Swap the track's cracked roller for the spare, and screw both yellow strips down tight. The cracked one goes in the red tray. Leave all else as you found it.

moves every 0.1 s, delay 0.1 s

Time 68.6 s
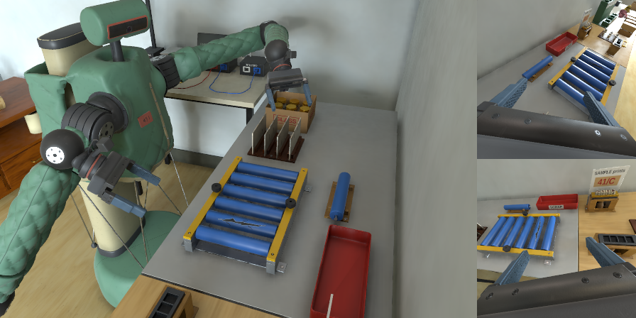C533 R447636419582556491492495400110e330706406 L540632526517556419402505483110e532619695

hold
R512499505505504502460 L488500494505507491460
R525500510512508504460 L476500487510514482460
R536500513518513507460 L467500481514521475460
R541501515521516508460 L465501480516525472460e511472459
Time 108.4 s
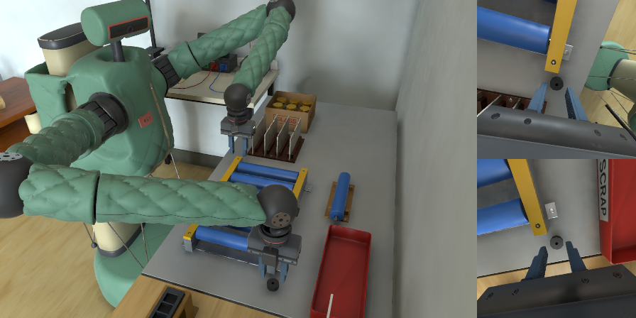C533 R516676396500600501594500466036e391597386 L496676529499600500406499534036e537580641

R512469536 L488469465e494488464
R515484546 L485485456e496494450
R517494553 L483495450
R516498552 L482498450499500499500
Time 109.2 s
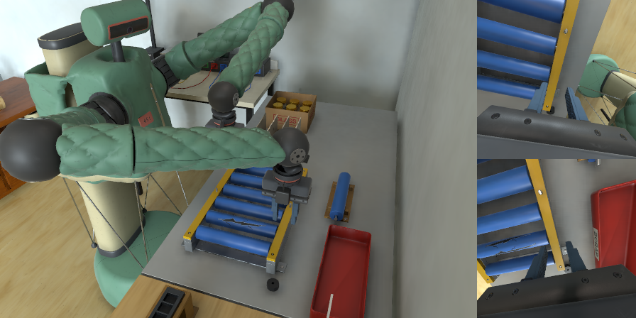C533 R526664430500600501594500466036e407583395 L486664494500600501406500534036e531573606

R515508547e536494513 L484508455
R512515540e533499511 L486515463
R507520525e525505506 L491521478
R502521512e517510501 L496522491
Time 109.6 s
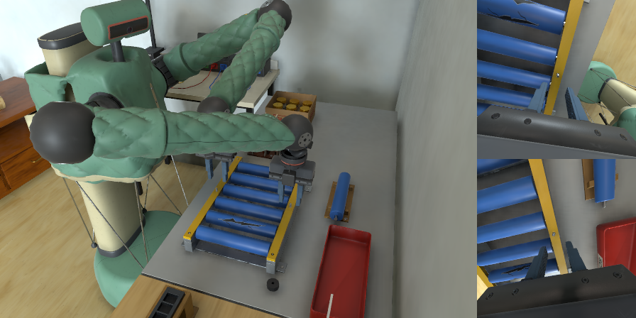C533 R532667450500600501594500466036e420579401 L480667475500600501406500534036e527576586

R500517504e511511498 L499518499
R499512502e509509498 L499514501
R499506501e507507499
Re507506500 L500501501
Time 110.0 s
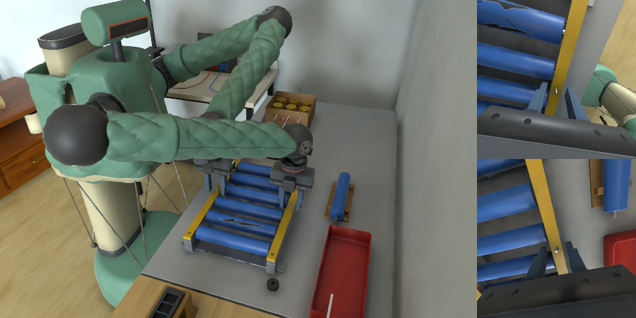C533 R532676453500600501594500466036e423581401 L479676472500600500406500534036e527580581

hold
R500498501499500500464 L499499501500500500464
hold
hold
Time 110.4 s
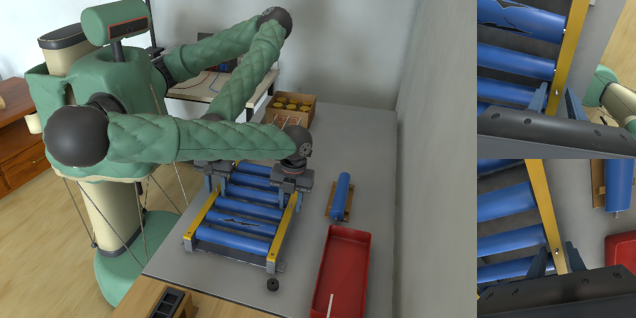C533 R532676453500600500594500466035e423581401 L479676472500600500406500534036e527580581

L500498502
R499498501
hold
hold
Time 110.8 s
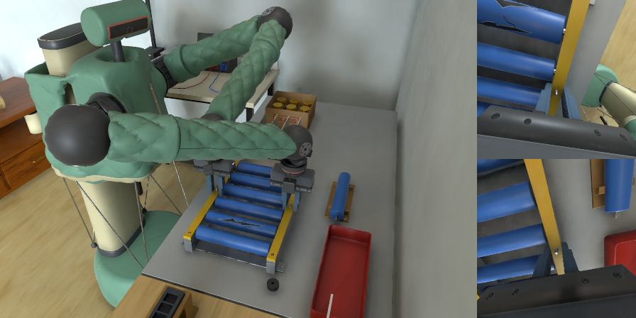C533 R533676452500600500594500466021e423581402 L479676472500600500406500534020e527580581

R499492501 L500492501
R499486501 L499486501
R500478501 L498478502
R504475500 L494475503
R520479493e515501505 L480479509e495491500
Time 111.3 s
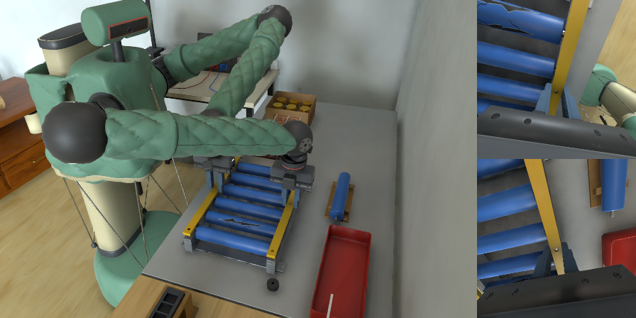C533 R533672452500600500594500466021e422579402 L479672472500600500406500534020e527578583

R534491487e528508507 L466491515e492491495
R532516487 L468516514e496502488
R520538492 L479538509e502517483
R508545497 L491546504e505524482
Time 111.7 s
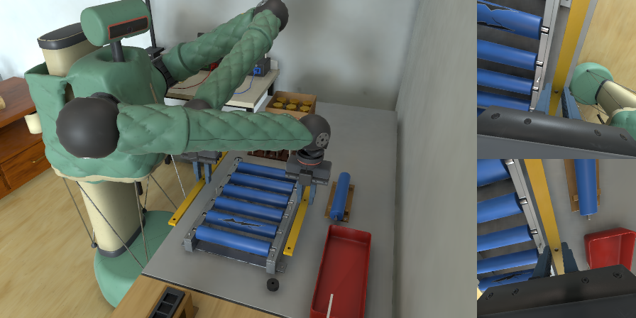C533 R543669449499600500594501466021e429580405 L469669476501600500406501534020e524573582

R502540500 L496541503e505523485
R499527502 L498527502
R498518502 L499518502
R499507502 L499508501
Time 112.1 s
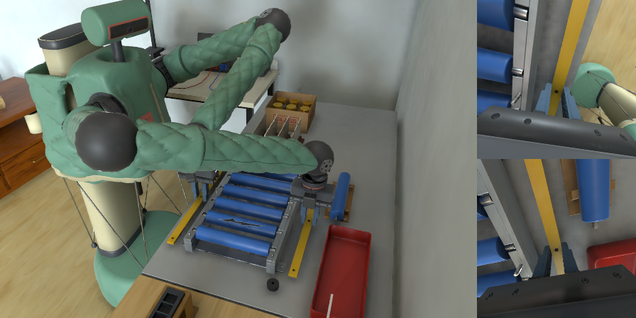C533 R546686448500600500594500466021e435586404 L467686476500600500406500534020e525580576

R499502501500500500514 L500503502500500500514
L500499501
hold
hold
